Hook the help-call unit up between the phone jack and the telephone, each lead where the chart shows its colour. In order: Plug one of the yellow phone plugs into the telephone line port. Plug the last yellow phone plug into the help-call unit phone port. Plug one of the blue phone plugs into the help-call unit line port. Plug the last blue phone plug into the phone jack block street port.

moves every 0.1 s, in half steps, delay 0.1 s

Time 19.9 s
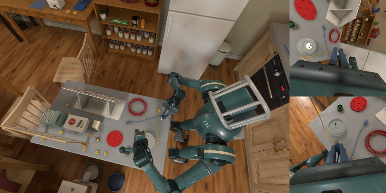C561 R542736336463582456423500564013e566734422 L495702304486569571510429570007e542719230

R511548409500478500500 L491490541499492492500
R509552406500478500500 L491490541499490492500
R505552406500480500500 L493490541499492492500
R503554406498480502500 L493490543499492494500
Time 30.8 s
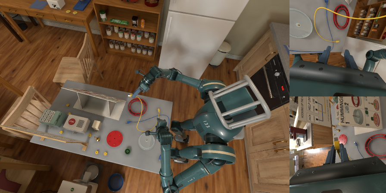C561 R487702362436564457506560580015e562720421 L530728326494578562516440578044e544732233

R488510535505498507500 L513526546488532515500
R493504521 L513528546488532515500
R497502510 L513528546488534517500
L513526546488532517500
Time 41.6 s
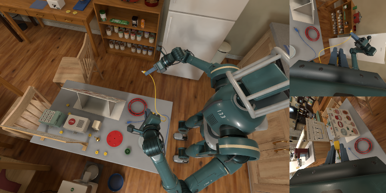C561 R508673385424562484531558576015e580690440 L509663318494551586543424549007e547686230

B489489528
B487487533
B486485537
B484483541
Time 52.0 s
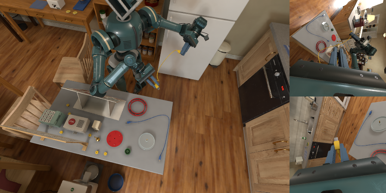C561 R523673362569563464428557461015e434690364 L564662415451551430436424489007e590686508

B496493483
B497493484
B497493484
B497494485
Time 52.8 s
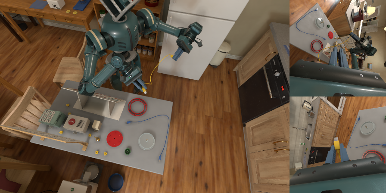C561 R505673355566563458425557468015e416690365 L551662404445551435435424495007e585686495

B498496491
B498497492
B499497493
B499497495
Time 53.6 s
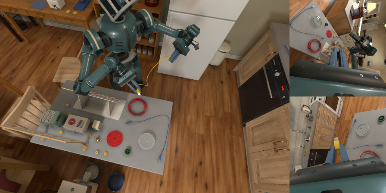C561 R497673353564563456424557471015e409690367 L545662400442551437435424497007e582686489

hold
hold
hold
hold
hold
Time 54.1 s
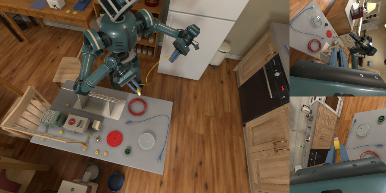C561 R498673353564563456424557471015e409690367 L545662400442551437435424497007e583686489

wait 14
B500500498
B500500488
B500500471
B500500455
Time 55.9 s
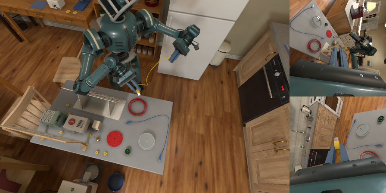C561 R496673353563563455423557472015e407690367 L545662399441551437435424498007e583686487

B500500443
B501500436
B501500436
B500499441
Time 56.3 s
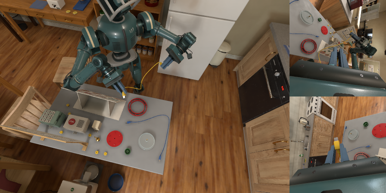C561 R474673347555563445420557485015e389690377 L529662386432551448436424509007e581686466

B500499450
B500500465
B500500483
hold
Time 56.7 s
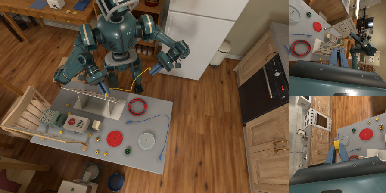C561 R452673346547563437418558497015e373690388 L513662375425552459438424518007e577686447

hold
hold
hold
hold
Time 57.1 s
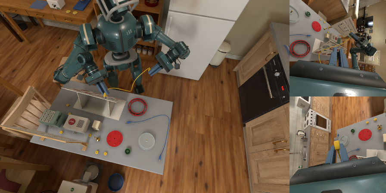C561 R452673346546563437418557498015e372690388 L513662375425551459438424519007e577686446

hold
hold
hold
hold
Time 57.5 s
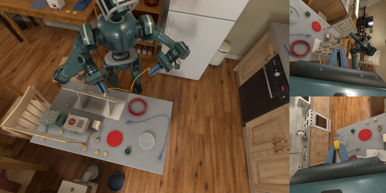C561 R452673346546563437418557498015e372690388 L513662375425551459438424519007e577686446

hold
hold
hold
hold
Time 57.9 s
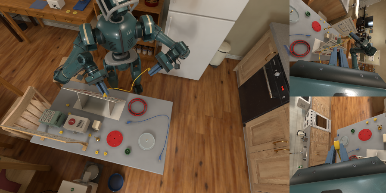C561 R452673346546563437418557498015e372690388 L513662375425551459438424519007e577686446

R484510500504502496500 L488502499498500500500
R466522500509504491500 L472504495496500502500
R446538498514504486500 L455506493496500502500
R430548498520506482500 L441508491494500501500
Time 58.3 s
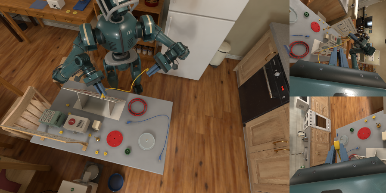C561 R447676346548563439421561502015e369692391 L509663374424550458438424520007e576687446

R420554497522508480500 L435508490492500501500
R416558498525510479500 L431510490490500503500
R414558498525510479500e425514586 L431510488490500503500
R414560498525508479500e435508587 L429510488492500501500
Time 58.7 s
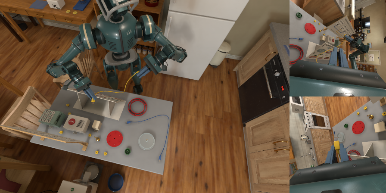C561 R429688345554565447432571518015e352697406 L494665372424547455439425525007e572689441

R414560496525508479500e448508583 L429510490492500501500
R414558496525510479500e465516572 L431510490490500503500
R414560498525510479500e480530564 L429510490490500503500
R414560498522510480500e496538552 L429510488492498503500
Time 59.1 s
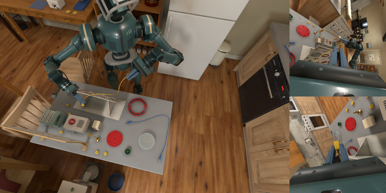C561 R410700345562564455447577535015e340700423 L479667369423542452440426530007e565691435

R414558498522510482500e503538543 L431510488492498503500
R413552502522508484500 L431510488492500501500
R414542514515508494500 L431510490490500501500
R415528524505510505500 L431510490490500503500
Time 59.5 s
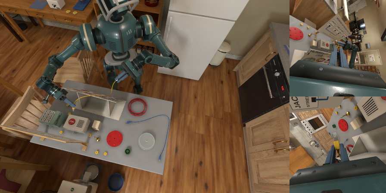C561 R391712345568562460460577550015e340707433 L463670366423538449441427535007e557693429

R413514540498510518500 L431510490492500503500
R412502550491508527500 L431508488492500501500
R409498554488506533500 L431508488490500501500
R409496556488508535500 L429510490490500503500
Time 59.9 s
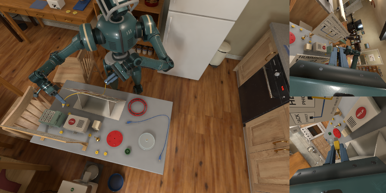C561 R371714354556569453453573550015e339710445 L447672364422534447442429540007e547695423

R411494556486508533500 L431510490492498503500
R409492556486508533500 L431510490492498503500
R409492556486508535500 L431510490492500501500
R411494556488508535500 L431510488492500501500
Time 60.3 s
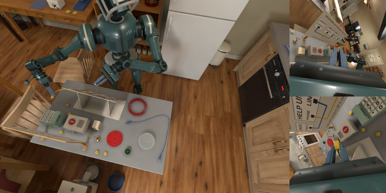C561 R351713366535574443439564546015e340714458 L432674361422529444443431545007e535697419

R418502551488506535500 L435508488492500503500
R424514545490504535500 L439508491492500503500
R444536532492498533500 L453506492494500501500
R466558516496492532500 L468504494496500502500
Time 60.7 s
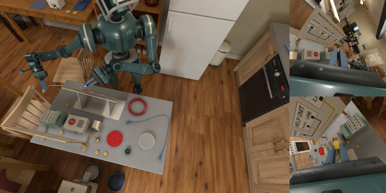C561 R334714377513575435426551544015e344717470 L418676359422524443444433549007e523698417

R485580504498488532500 L484504498
R498592498500484532500 L496502500498498500500
R503600494502484532500
R501602494502484532500
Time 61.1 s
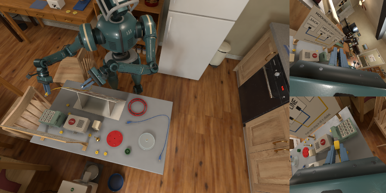C561 R331733378501576435412531535015e350721478 L415676358422523442443434550007e519699417

R501600494502482532500
R503598492502484530500
R501592492503488527500
R501588490502490520500
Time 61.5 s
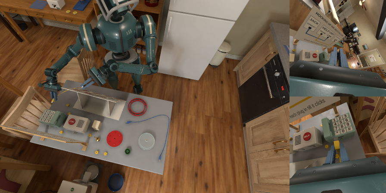C561 R331755376491577437403508525015e356725482 L415676359422523442443434550007e519699417

R499582488501494512500
R497572488499496506500e520522486
R499560490
R499546492
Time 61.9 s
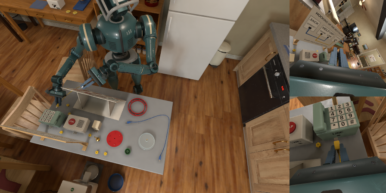C561 R330772374487576437402500520015e360729480 L415676359422523442443434550007e519699417

R499530494
R498518498
R500510498
R500506500
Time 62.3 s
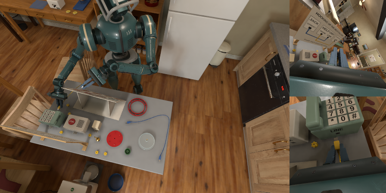C561 R330778372487576437402500520015e362731478 L415676359422523442443434550007e519699417

hold
hold
hold
R493502493500502500500
R487506488502504500500
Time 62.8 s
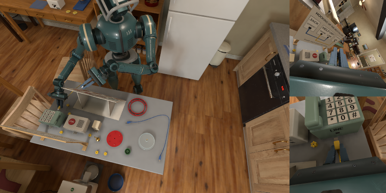C561 R330779372487576437402500520015e362731478 L415676359422523442443434550007e519699417

R488504482502504500500
R490502483
R492500481500502500500
R494502481
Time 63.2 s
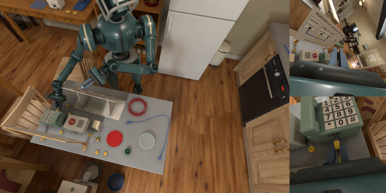C561 R328780369486577438403500523015e361732474 L415676359422523442443434550007e519699417

R495500477
R493500475 L500500500
R493500475
R493500475
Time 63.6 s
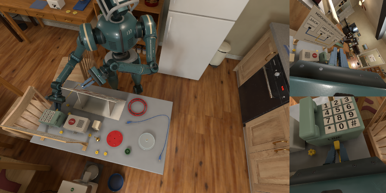C561 R327780366486577438403500523015e360732471 L415676359422523442443434550007e519699417

R496500485
R497500492
R498500500
R499500506
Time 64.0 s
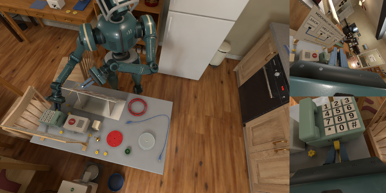C561 R327780366486577438403500523015e360732470 L415676359422523442443434550007e519699417

hold
hold
R502498504500500500519
hold
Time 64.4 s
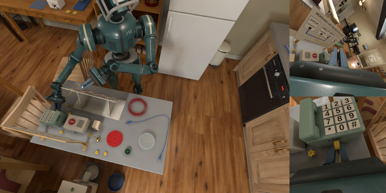C561 R327780366486577438403500523015e360732470 L415676358422523442443434550007e519699417

hold
R500500502
R500500502
R503490510
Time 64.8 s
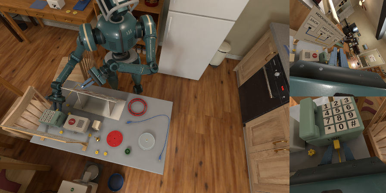C561 R327780366485577438403500523034e360732471 L415676359422523442443434550007e519699417

R506476519500500500506
R509456527500496498500
R512438532503492494500
R517422530503488492500
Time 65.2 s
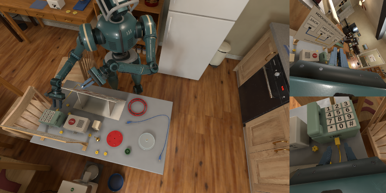C561 R328772371488577438402501521040e360730476 L415676359422523442443434550007e519699417

R519410526505482491500
R522402523508476487500
R522396517508474485500
R522394517508474485500
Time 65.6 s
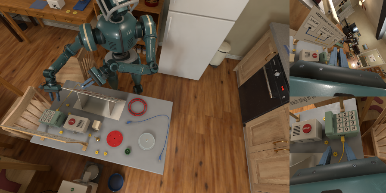C561 R333752377503580440401508507040e352721481 L415676359422523442443434550007e519699417

R522396517508474485500
R522392517508472485500
R522394517508474485500
R527396513508474487500
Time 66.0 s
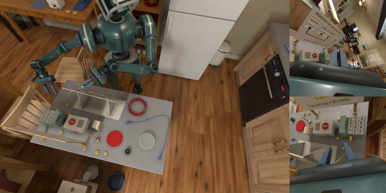C561 R338729380523582447403519488040e343712479 L415676359422523442443434550007e519699417

R535402510508476487500
R552414502505482489500
R567424494503486490500
R580432485503488492500
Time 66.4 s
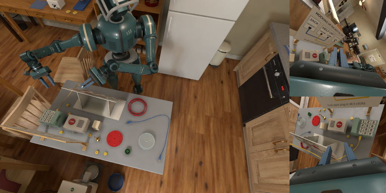C561 R347709382537581455408528474040e336705471 L415676359422523442443434550007e519699417

R589440482503490494500
R593444481503490494500
R593444481503492494500
R593444481503492494500
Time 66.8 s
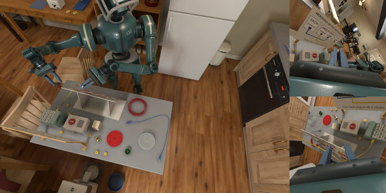C561 R367695378544580460411532468040e332698460 L415676359422523442443434550007e519699417

R593444481503492494500
R593444481501492494500
R593444481501490494500
R589446480503492494500
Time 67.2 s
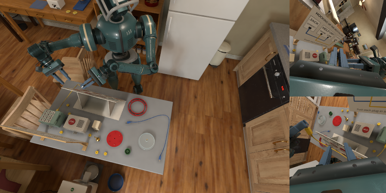C561 R387683374549579464414536463040e329686446 L415676359422523441443434550007e519699417

R583448482500492496500
R568458486500494496500
R552468490500496496500
R531480494
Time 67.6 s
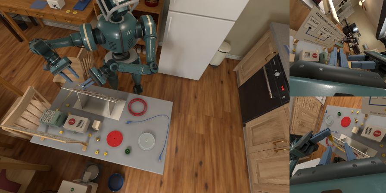C561 R404673371553579468417539459040e330671433 L415676359422523442443434550007e519699417

R515490496
hold
hold
R500500500
hold
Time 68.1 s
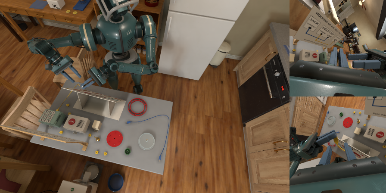C561 R407671370554578468418539459040e331667430 L415676359422523442443434550007e519699417

R502502500500500500492
R508510497
R515518494502500498500
R523528491502502498500
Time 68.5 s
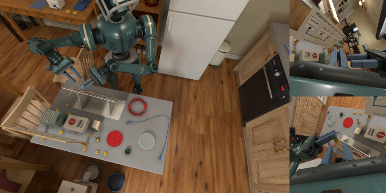C561 R408672369554578468418540459032e331667430 L415676359422523442443434550007e519699417

R529536489502502498500
R527536489502502498500
R523530491
R515522494
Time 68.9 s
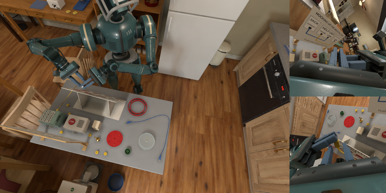C561 R414679367554578469418541460032e331666429 L415676359422523442443434550007e519699417

R508512497500500500468
R504506498
R502504498
hold
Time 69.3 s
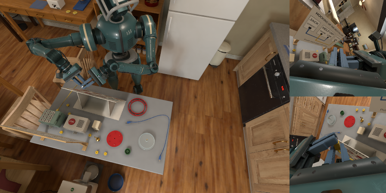C561 R416682366554578469418541461016e332665428 L415676359422523442443434550007e519699417

hold
hold
L500498500500502500520
hold
L500500500
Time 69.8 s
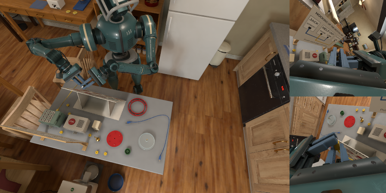C561 R416682366554578469418541461015e332665428 L415676359422523442444434550014e519699417

hold
hold
hold
L507498505
L519496512
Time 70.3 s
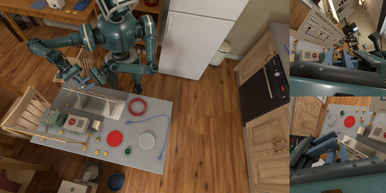C561 R416682366554578469418541461015e332665428 L415676359422523442444434550027e519699417

R492502503500504500500 L533492524500498498500e534500504
R475508507500508498500 L550488534500498496500
R454516513500514496500 L568484542503498490500
R431524518500520496500 L579484548504496484500
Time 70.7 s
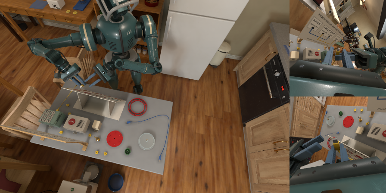C561 R412683367554578467417542464015e331668430 L424674365423525441442435549027e526699418

R415528520500524496500e487572577 L587484548505494478517
R407532523502526496500e494574584 L591490545505492472500
R404536525502526496500e504576583 L589502533505490470500
R403534523501526494500e513574582 L583524512506490468500
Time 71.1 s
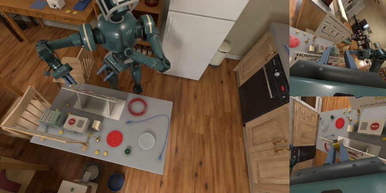C561 R393690372550576458413546480015e328684446 L443671375432539438429445544044e540693420

R401536523503528494500e519564581 L574548489508490467500
R400534525502528496500e524554573 L562570467508490467500
R400536525502528496500e526546568 L558582454506490466500
R400536525503528494500e527540562 L556588450506490466500
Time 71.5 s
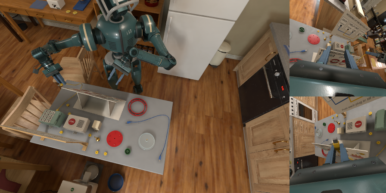C561 R371698377543574449413550499015e332698463 L458683371448557436415462535044e550689423

R399534522503528494500e526530555 L558588450508488467500
R400534525502528496500 L556588450506488468500
R407538519502526498500 L554584450506490468500
R420544509502522498500 L554580454506490468500
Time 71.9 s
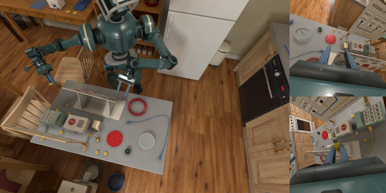C561 R350705383535574442417553518015e338706476 L471703360469570436405483527044e552690424

R441552489504516498500 L545566461505492474500
R463562470508506501500 L534550472504494480500
R486570450510498503500 L520530482501496488500
R501576438511494505500
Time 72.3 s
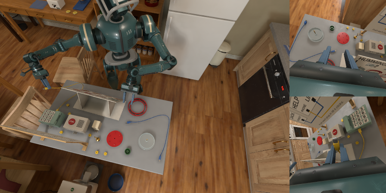C561 R339718379530576443419553527015e340708477 L480716353486577438402499522044e551690424

R510578433511492507500 L500502500
R512576433511490507500
R514570435509488505500 L500500500
R513560441506484501500
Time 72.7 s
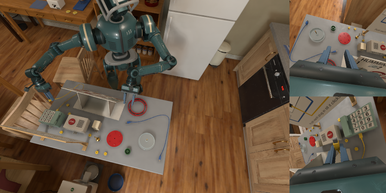C561 R340735364531582452415547526015e335704465 L480716353486577437402500521044e551690424

R516544450502478496500
R517528460499472494500
R518516466497468492500
R520508470495468489500
